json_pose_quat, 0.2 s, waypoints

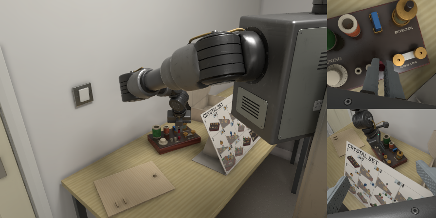R 494 -161 401, 25 80 -54, 97 -21 14, 110. L 597 166 98, 37 -13 -92, -34 -94 0, 10. Base. Camera -420 532 709, 87 -25 -42, -29 -96 -3
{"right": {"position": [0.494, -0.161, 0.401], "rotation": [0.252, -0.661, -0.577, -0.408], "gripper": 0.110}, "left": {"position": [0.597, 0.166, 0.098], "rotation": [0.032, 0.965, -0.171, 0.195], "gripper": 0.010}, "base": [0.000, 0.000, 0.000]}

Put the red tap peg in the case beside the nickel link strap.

{"right": {"position": [0.493, -0.161, 0.401]}, "left": {"position": [0.597, 0.166, 0.092], "gripper": 0.000}}
